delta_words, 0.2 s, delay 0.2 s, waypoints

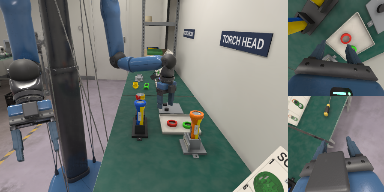R -253 292 370, 35 74 -57, -85 0 -52, 66. L 119 375 864, 0 100 0, 79 0 61, 65. Base. Camera 511, 1 36 93, 100 -2 0

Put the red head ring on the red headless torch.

R down 1 ccw 1 L right 30 down 30 away 10 ccw 46 B500500500
